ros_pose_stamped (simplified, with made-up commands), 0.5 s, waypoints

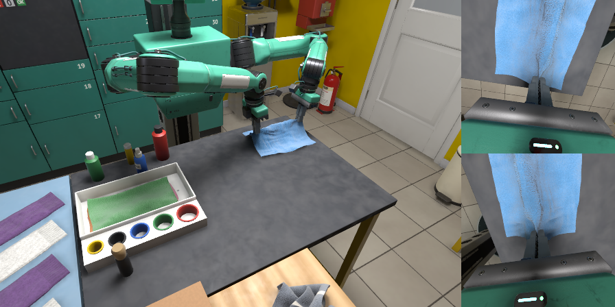R 351 172 67, 0 14 -99, 100 -1 0, 3. L 354 375 67, 1 -14 -99, -100 0 -1, 2. Base. Camera 1124 -344 667, -70 37 -61, 46 89 1
right_pose: {position: {x: 0.3506, y: 0.1716, z: 0.0674}, orientation: {x: -0.710, y: -0.700, z: -0.050, w: 0.048}}
right_gripper: {position: 0.0027}
left_pose: {position: {x: 0.3536, y: 0.3750, z: 0.0671}, orientation: {x: 0.705, y: -0.706, z: 0.053, w: 0.045}}
left_gripper: {position: 0.0022}
base: {forward: 0.0000, left: 0.0000, turn_left: 0.000}

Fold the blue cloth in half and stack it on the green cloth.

right_pose: {position: {x: 0.3508, y: 0.1723, z: 0.0721}, orientation: {x: -0.710, y: -0.700, z: -0.049, w: 0.048}}
right_gripper: {position: 0.0050}
left_pose: {position: {x: 0.3543, y: 0.3757, z: 0.0713}, orientation: {x: 0.704, y: -0.706, z: 0.052, w: 0.045}}
left_gripper: {position: 0.0000}
base: {forward: 0.0000, left: 0.0001, turn_left: 0.000}
